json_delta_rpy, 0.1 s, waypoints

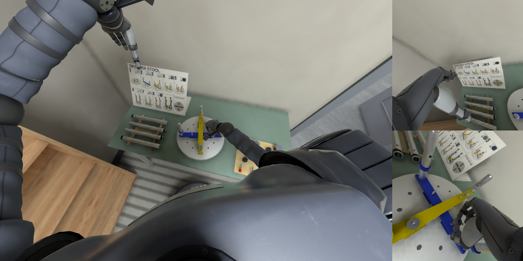R 439 -232 77, -1 0 -100, 99 11 -1, 8, tips 18 31 107, 18 62 108, 6 45 63, -10 43 56, -22 41 51. L 603 24 539, 0 0 -100, -100 0 0, 96, tips 15 12 123, 21 -106 124, 4 -106 125, -13 -107 122, -28 -104 102. Base. Head -20 62. Camera 111 -22 819, 44 -16 -88, -34 -94 0

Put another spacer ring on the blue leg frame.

{"right": {"position": {"x": -0.5, "y": -0.1, "z": -2.4}, "rotation": {"roll": 0.0, "pitch": -0.2, "yaw": -0.1}, "grip": 0.00, "thumb": {"thumb_x": 0.0, "thumb_y": 5.5, "thumb_z": -3.1}, "index": {"index_x": 1.6, "index_y": -8.9, "index_z": -4.9}, "middle": {"middle_x": 0.0, "middle_y": -0.7, "middle_z": 0.8}, "ring": {"ring_x": -0.1, "ring_y": 0.3, "ring_z": -0.3}, "little": {"little_x": 0.7, "little_y": -0.9, "little_z": 0.7}}, "left": {"position": {"x": -0.4, "y": 0.4, "z": 0.5}}, "base": {"forward": -0.1, "left": 0.0, "turn_left": 0.1}, "head": {"pan": 0.1, "tilt": 0.0}}
